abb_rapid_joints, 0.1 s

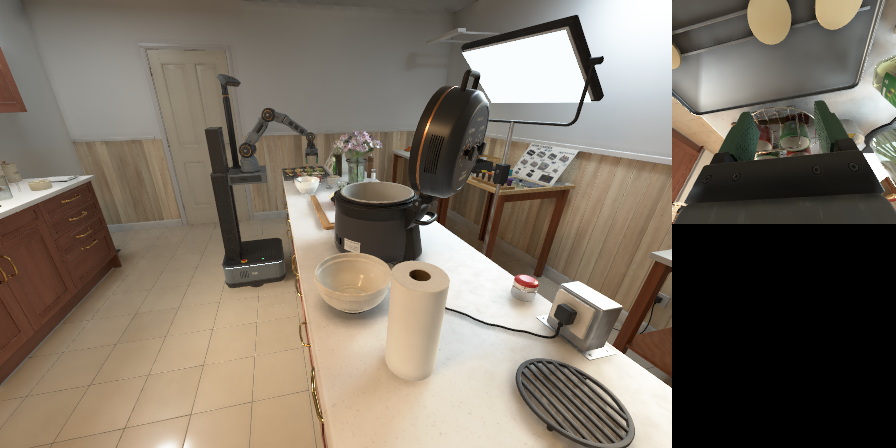R joints 13 31 93 -7 55 -96, 536 -130 124, -1 -10 -99, 100 -5 0, 69. Torso joints 568. Base. Camera 204 -2320 545, 21 89 -40, 97 -24 -1
MoveAbsJ [13.1,31.0,93.5,-6.9,54.7,-96.5], vmax, fine, tool0;
g_MoveTo 69.1;
Set_torso [568.4];
Set_base [0.0,0.0,0.0];

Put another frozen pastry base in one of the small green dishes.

MoveAbsJ [8.9,32.0,96.0,-2.5,51.7,-95.1], vmax, fine, tool0;
